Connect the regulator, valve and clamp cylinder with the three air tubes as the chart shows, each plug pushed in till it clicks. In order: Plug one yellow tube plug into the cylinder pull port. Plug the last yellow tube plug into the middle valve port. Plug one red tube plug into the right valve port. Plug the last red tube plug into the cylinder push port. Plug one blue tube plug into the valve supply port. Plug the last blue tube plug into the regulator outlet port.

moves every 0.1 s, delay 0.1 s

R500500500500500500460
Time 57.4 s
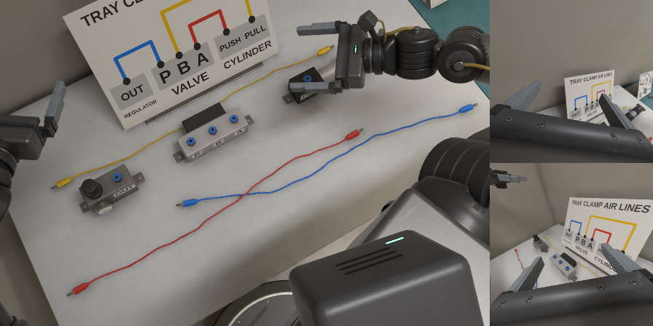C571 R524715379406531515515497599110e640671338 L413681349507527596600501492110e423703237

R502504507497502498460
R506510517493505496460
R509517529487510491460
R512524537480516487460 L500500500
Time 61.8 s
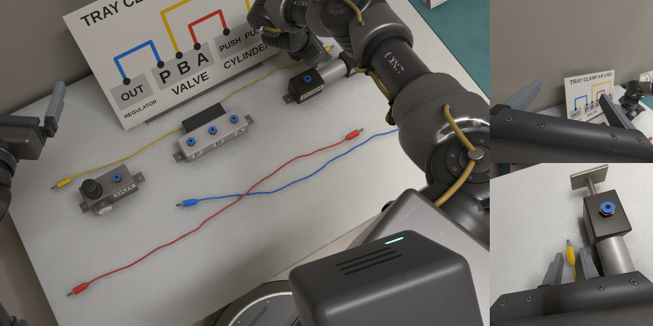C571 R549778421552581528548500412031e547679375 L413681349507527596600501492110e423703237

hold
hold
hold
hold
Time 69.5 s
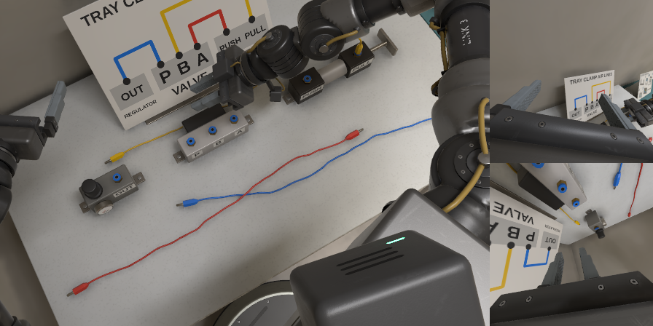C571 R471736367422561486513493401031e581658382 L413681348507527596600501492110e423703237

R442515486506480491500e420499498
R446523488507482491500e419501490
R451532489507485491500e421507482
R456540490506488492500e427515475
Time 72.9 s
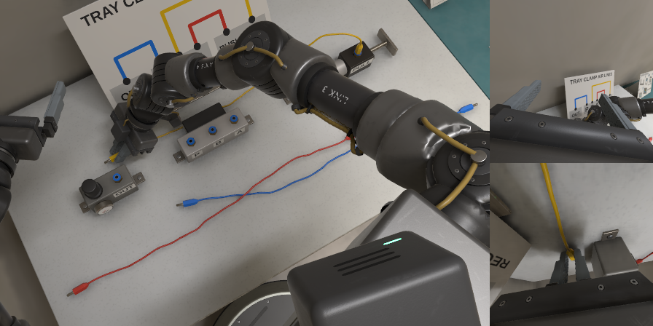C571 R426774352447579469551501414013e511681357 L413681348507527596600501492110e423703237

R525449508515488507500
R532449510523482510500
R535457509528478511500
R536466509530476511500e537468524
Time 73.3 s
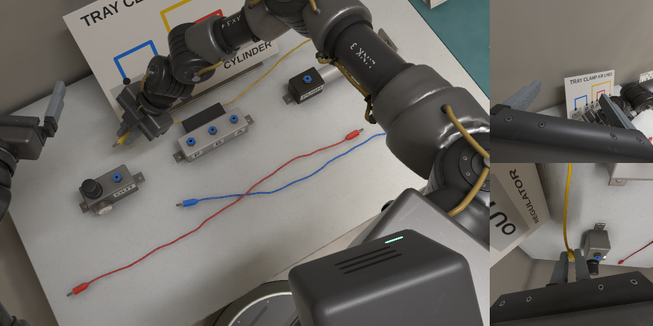C571 R437754355443580479565528429013e524662373 L413681349507527596600501492110e423703237

R535473509531477510500e539478519
R535478509532477508500e540488515
R535481509533477506500e538491512
R534487508534478504500e537499509
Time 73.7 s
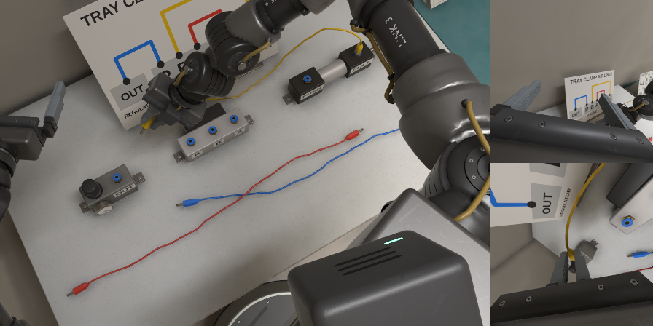C571 R452743359437578496576560475013e540651382 L413681348507527596600501492110e423703237

R533490508535478503500e535504506
R530494507534478502500e534510503
R530497507534479500500e531509502
R529501506535480498500e531517499
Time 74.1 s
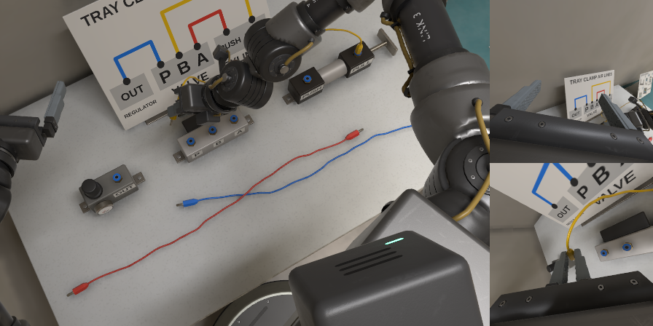C571 R465739362434574513573561531013e555652384 L413681348507527596600501492110e423703237

R527505506536480496500e529523497
R523510505534481495500e522525495
R521514504533482494500e515528493
R517519503529485494500e512534490
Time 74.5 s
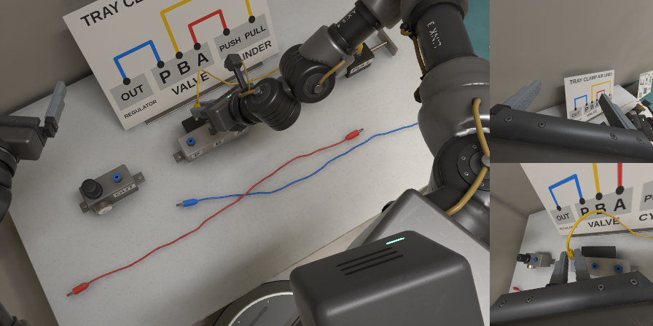C571 R476742365432567530561529573013e566660383 L413681348507527596600501492110e423703237

R513525503525488494500e511542486
R508526502516493496500e509539485
R504524501507497499500
R501516500
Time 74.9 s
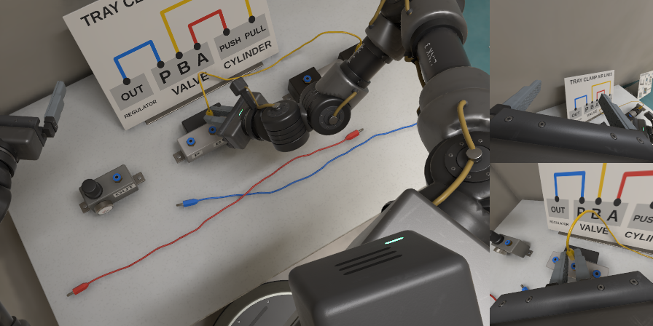C571 R481752366432562540551501586013e571674379 L413681348507527596600501492110e423703237

hold
R499501499
hold
hold
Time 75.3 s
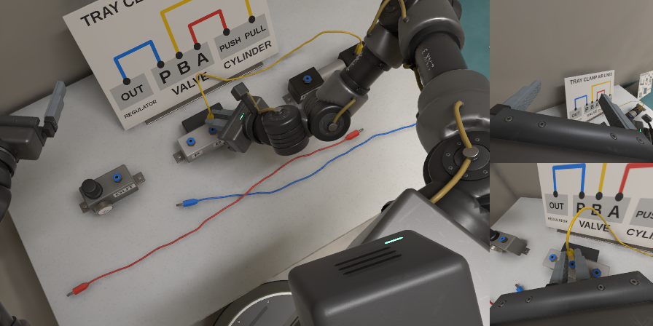C571 R481755365432562540551501586013e571678377 L413681348507527596600501492110e423703237

R500501498
R500503495
R500504495
R500505496
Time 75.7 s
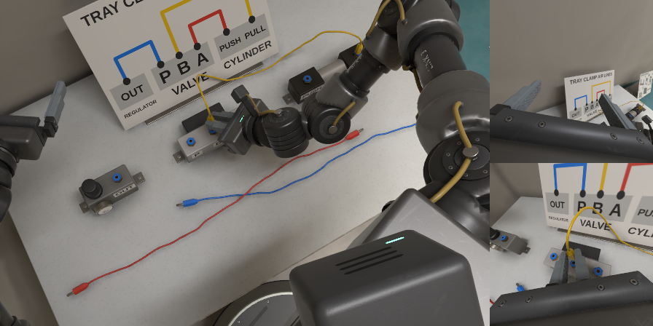C571 R481755364432562539551501586013e571678377 L413681349507527596600501492110e423703237

R501506498
R501507499
R500508499
R500510499
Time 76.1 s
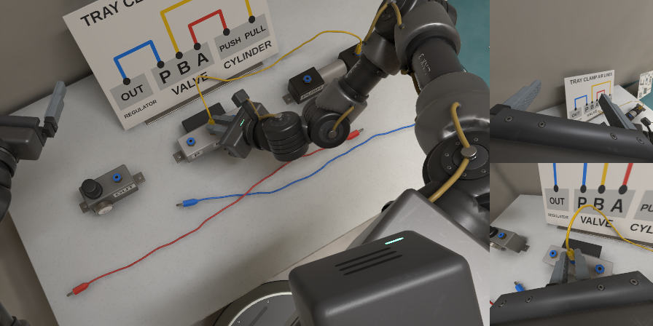C571 R481759364432562539551501586013e570681375 L413681348507527596600501492110e423703237

R500512500
R500514500
R500512500
R500513500
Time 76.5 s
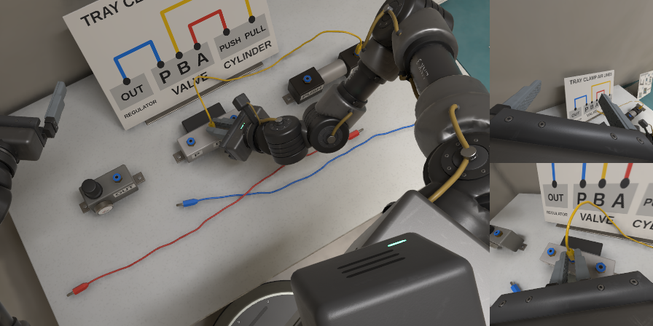C571 R481761364431560540551501586013e569683374 L414681348507527596600501492110e423703237

R500511500
hold
R500506500
R500501500
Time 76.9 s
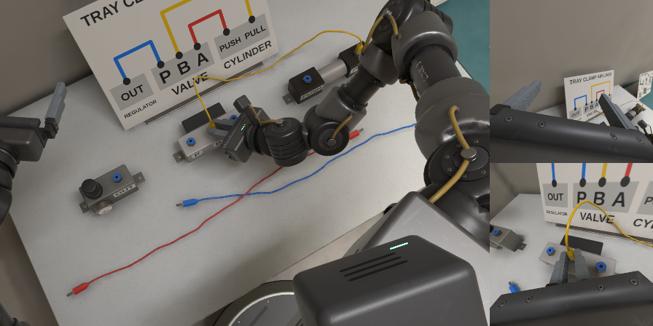C571 R481762364431560540551501586013e569684374 L414681348507527596600501492110e423703237

R500499500
hold
hold
hold
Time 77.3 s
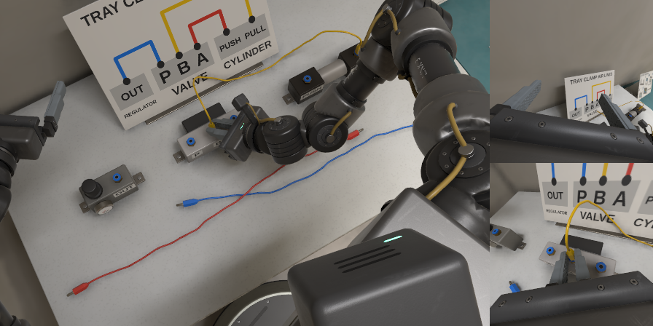C571 R481762364432562539551501586013e569683374 L413681349507527596600501492110e423703237

hold
R500501499
R500503499500500500518
hold
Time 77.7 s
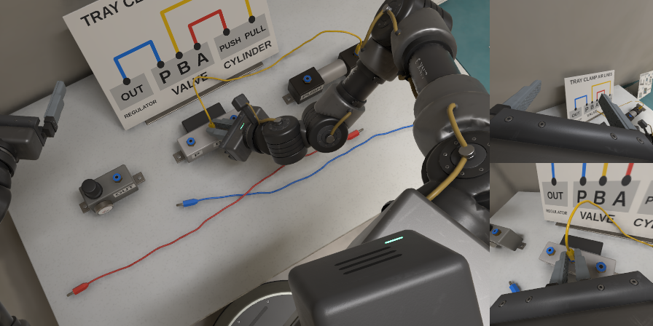C571 R481762364432561540551501586013e569683374 L413681349507527596600501492110e423703237

hold
hold
hold
hold
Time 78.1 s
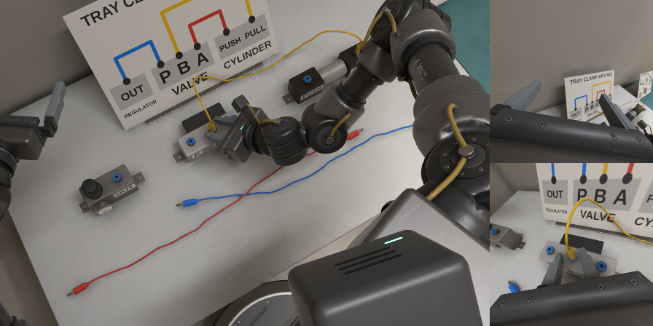C571 R481763364432562540551501586031e569684374 L413681349507527596600501492110e423703237

hold
R506491493
R511481484498499502500
R506471470493500505500
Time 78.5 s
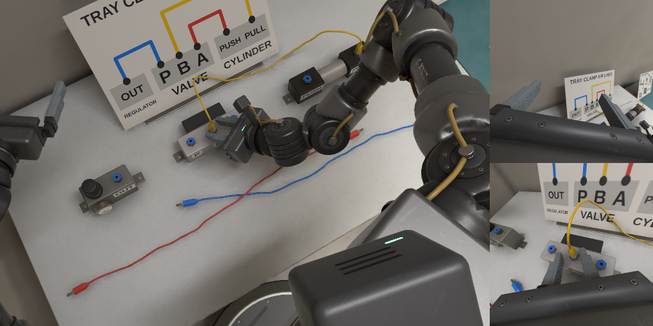C571 R483760361432562539550501586031e570683374 L413681349507527596600501492110e423703237

R495464460487501509500e502500500
R478465454481502512500e488501500
R464471454477503513500e477503499
R455477453473503512500e467502499
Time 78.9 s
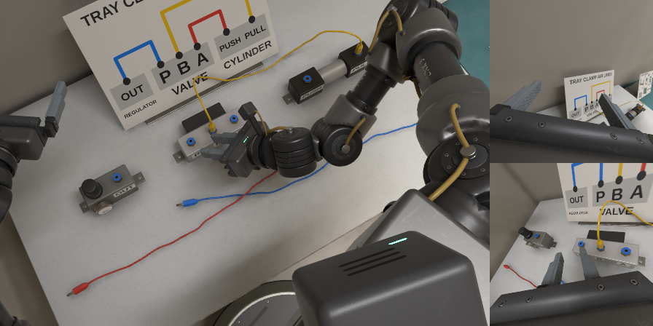C571 R478747345424559528550526582031e571683374 L414681348507527596600501492110e423703237

R454481454471504511500e462500499
R453484455469505509500
R453486456468505506500
R453489455465506503500
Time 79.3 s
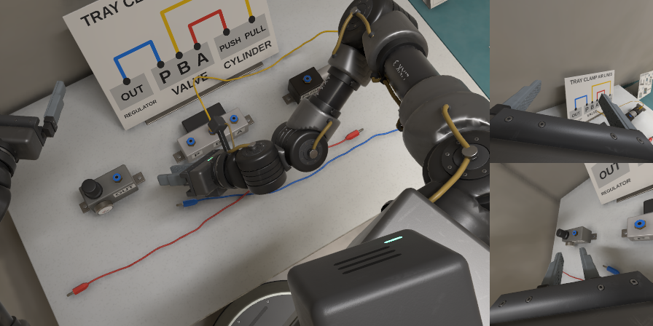C571 R458739326416554509548564559031e555684373 L413681349507527596600501492110e423703237

R453492456463508499500e451493492
R456497460463510495500e452493489
R460499464464512492500e457495486
R465501468464514489500e461498483
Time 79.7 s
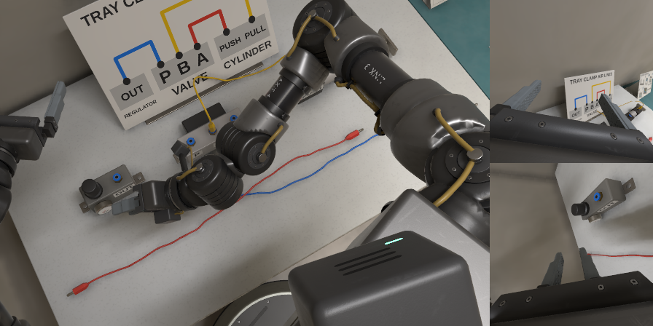C571 R439737309417555491554583513031e536682370 L413681348507527596600501492110e423703237

R470504471466515487500e465500482
R474507475467517484500
R478509478469518482500
R482514479471519481500
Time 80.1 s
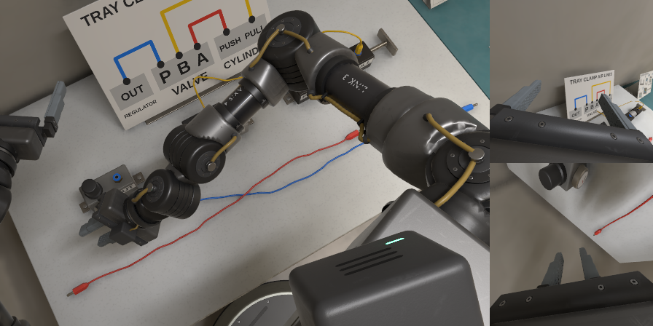C571 R426739297425563480565565461031e521683362 L413681348507527596600501492110e423703237

R486518480473520480500
R490525480474520479500
R492531480476520478500e481514471
R494538482482518481500e484516470
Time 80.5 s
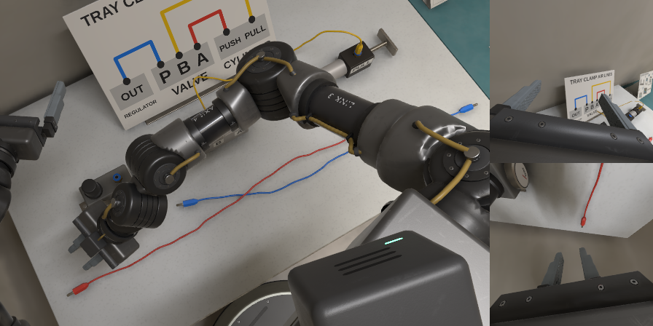C571 R421748288439574472561522424031e512688352 L413681348507527596600501492110e423703237

R494540486488513486500e489517472
R496536491494507492500e494515477
R496525496498503498500e497509485
R498513499e499504493
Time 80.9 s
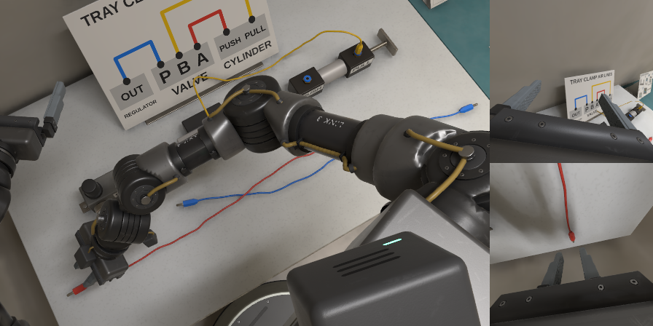C571 R418763283447579469550500414031e507695340 L413681348507527596600501492110e423703237

Re500502498
hold
hold
R496506497
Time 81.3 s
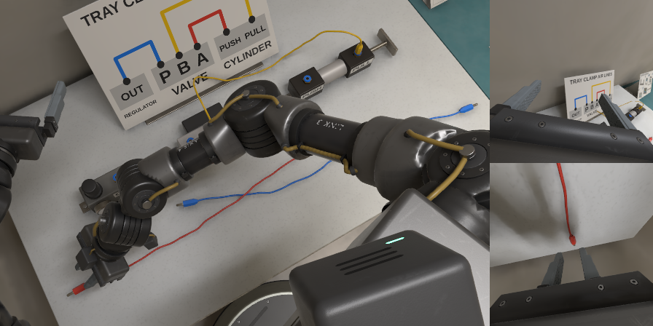C571 R418765283446579469550500413031e506696339 L413681348507527596600501492110e423703237

R493513493
R492518490500500499500
R491519491501499499500
R492519493
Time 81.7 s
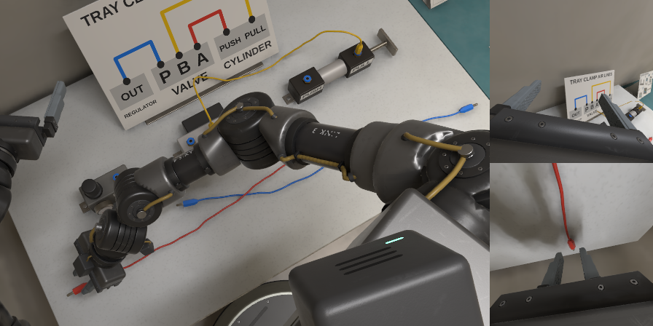C571 R415771280447579469550499413031e504697334 L413681348507527596600501492110e423703237

R494516495
R497512498
R498507499
R499503500
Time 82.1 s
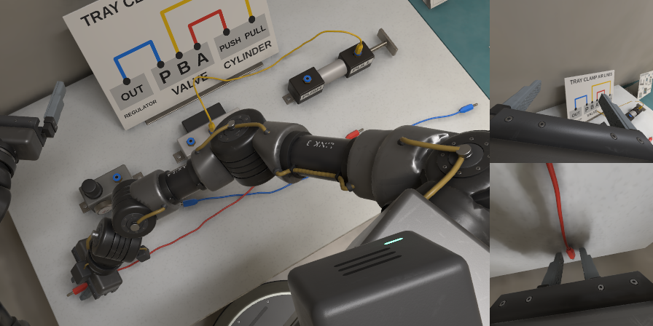C571 R412777279448579469551500414031e501699327 L413681348507527596600501492110e423703237

hold
hold
R500500500500500500469
hold
hold
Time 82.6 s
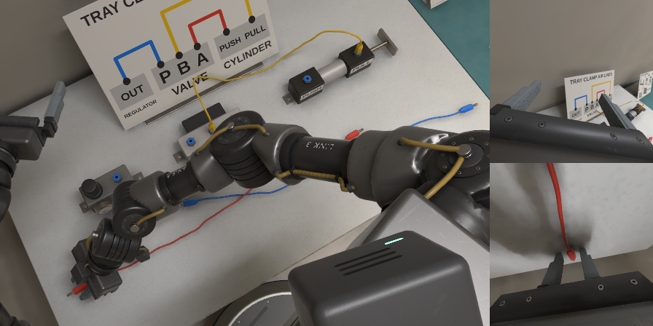C571 R412778279448579469551500414031e501699326 L413681348507527596600501492110e423703237

hold
hold
hold
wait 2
R502487501
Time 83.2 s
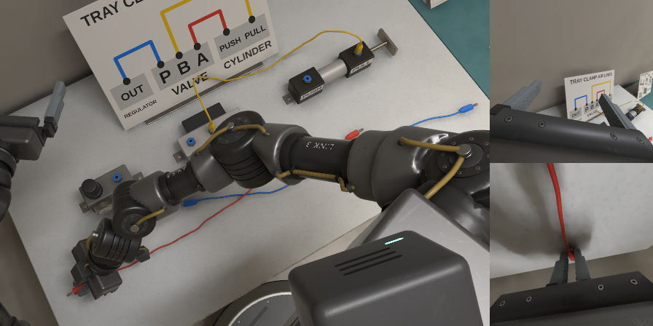C571 R412778279448579469551500414013e501699326 L413681348507527596600501492110e423703237

R504474504
R511461514504497502500
R518454522509493505500e511479544
R525454530515488508500
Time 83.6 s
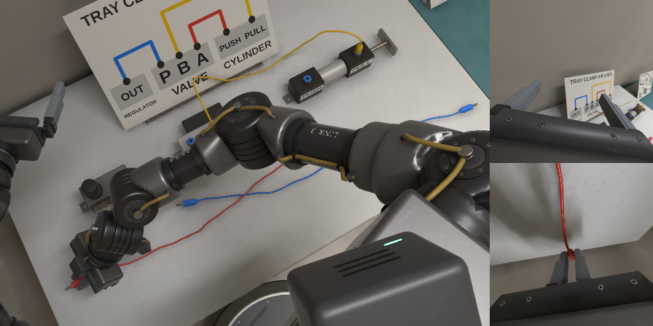C571 R415765282447579471553505415013e503697334 L413681348507527596600501492110e423703237

R530459535519485509500
R533464539522483509500
R535469541524482508500
R537475542525482507500e524469538
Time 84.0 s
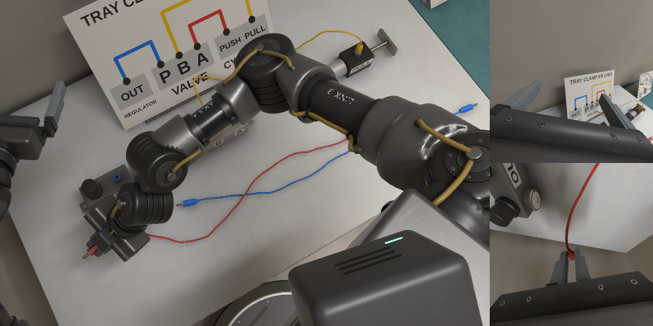C571 R428748297441579482567534434013e511685354 L413681348507527596600501492110e423703237

R538479544525482506500e528470536
R539483546525482505500e534474533
R540486548526482505500e540477531
R541489547527482504500e543480527
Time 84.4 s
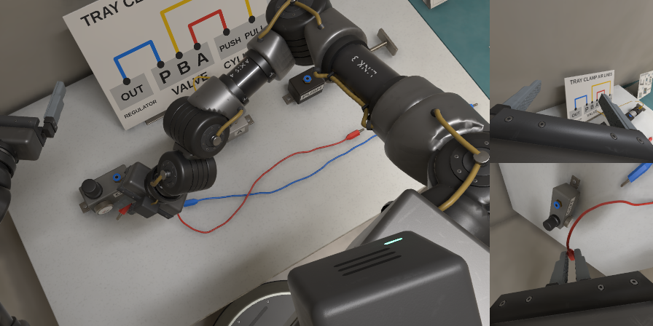C571 R444740315438578495576559470013e524673369 L413681348507527596600501492110e423703237

R541491547528482503500e549485524
R541493547528483502500e554489520
R541495548529483501500e561493516
R541498548530482500500e566498510
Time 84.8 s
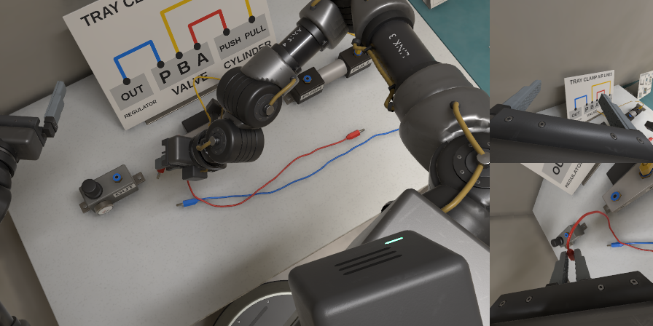C571 R462736335434575510575564515013e544667379 L413681348507527596600501492110e423703237

R541502547531482498500
R539507546531483497500
R538511544532482496500
R535516542533482495500
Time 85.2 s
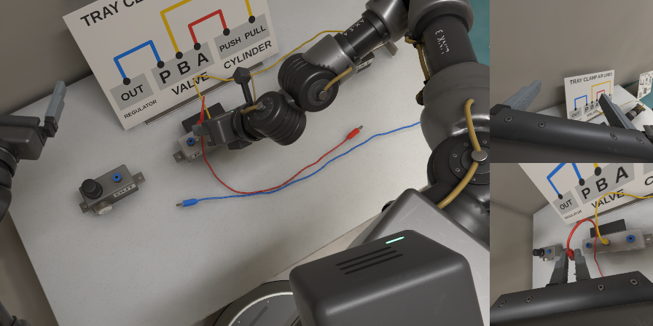C571 R479738354433570524568545558013e571667381 L413681349507527596600501492110e423703237

R533520539533483494500e538513488
R527525532529486494500e522515489
R520528524523490495500
R510527513513494497500
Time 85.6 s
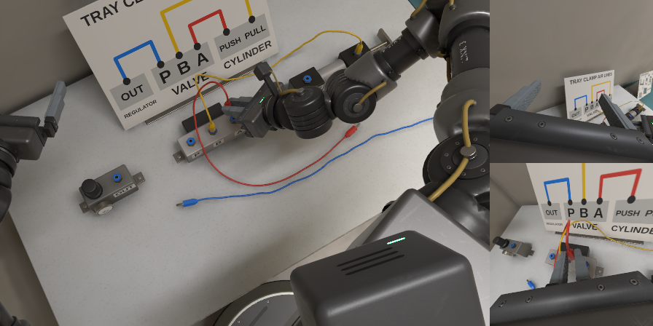C571 R492746369432563538554508584013e588671377 L413681348507527596600501492110e423703237

R504523505505498499500
R500514501
hold
R499501499
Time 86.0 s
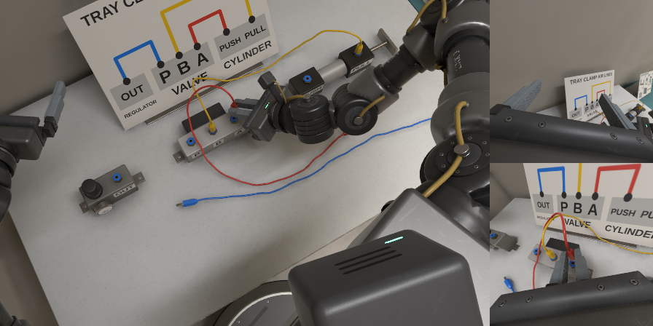C571 R494754372432561541551500586013e588677374 L413681349507527596600501492110e423703237

hold
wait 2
R500501498
R500503497
R500505497
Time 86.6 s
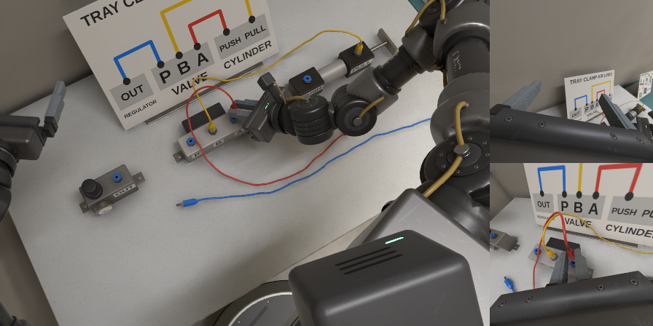C571 R494755371432561540551501586013e588678374 L413681349507527596600501492110e423703237

R500505498
R500505499
R499507500
R499509500
